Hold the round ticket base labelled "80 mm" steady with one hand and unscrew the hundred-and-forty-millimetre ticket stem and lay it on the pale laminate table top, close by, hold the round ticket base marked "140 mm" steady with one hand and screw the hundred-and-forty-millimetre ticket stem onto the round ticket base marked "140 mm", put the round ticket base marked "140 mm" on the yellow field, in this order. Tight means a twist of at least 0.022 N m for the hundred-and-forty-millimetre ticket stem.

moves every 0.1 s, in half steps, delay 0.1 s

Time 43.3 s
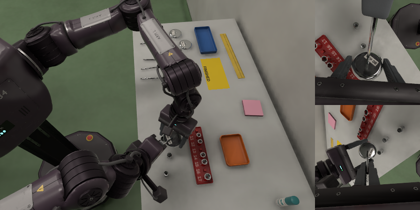C559 R502639303537576553457565437005e405580236 L512662317486597479418501557069e483591395

R496496500461422442500
R496498500461422442500
R497496499462420444500
R497496499462420444500
R497498499461420442500
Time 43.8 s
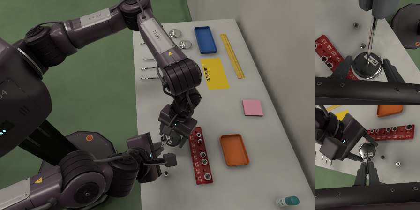C559 R502639303537577552546534418005e403571240 L512662317486597479418501557069e483591395

R496498500461420442500
R495496498462420444500
R496496500462420444500
R497498499462420444500e500476532
R497498499462420444500
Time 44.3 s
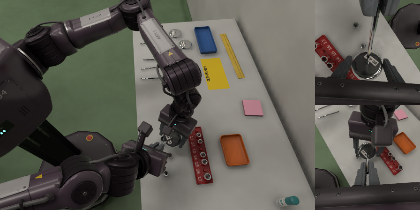C559 R502639303537576553593471476005e401563246 L512662317486597479418501558069e483591395

R495496498462420444500e502490516
R495496498462422444500e503502503
R495498498462422444500e505504502
R497498499461420442500
R497498499465424445500
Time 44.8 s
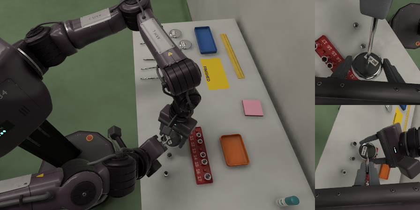C559 R502639303537576553552436556005e401560250 L512662317487597479418501558069e483591395

R496498500478454468500
hold
hold
hold
R497496497499500498500
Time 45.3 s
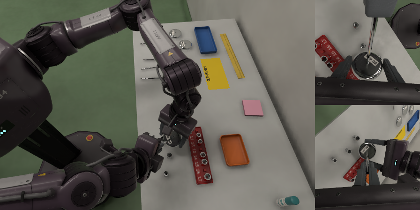C559 R502639303537576553531436571005e401559252 L512662317486597479418501558069e483591395

R497496499499500498511
hold
hold
hold
hold
